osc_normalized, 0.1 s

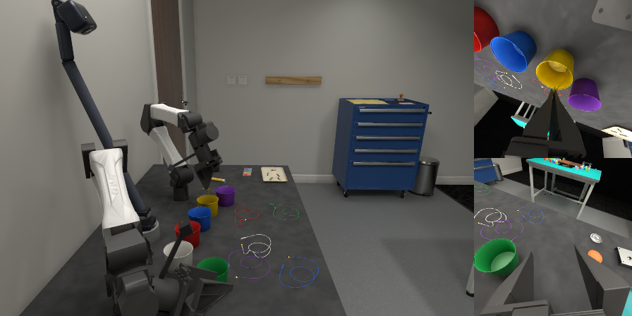R 279 -338 117, 84 31 -45, 47 -83 31, 75. L 182 182 107, 41 -22 -89, 5 98 -22, 3. Camera 331 -869 557, -3 95 -31, 100 3 0

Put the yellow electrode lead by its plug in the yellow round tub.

[0.000, 0.000, 0.000, 0.000, 0.000, 0.000, -1.00, 0.002, -0.003, -0.032, 0.017, 0.024, 0.006, 0.99]
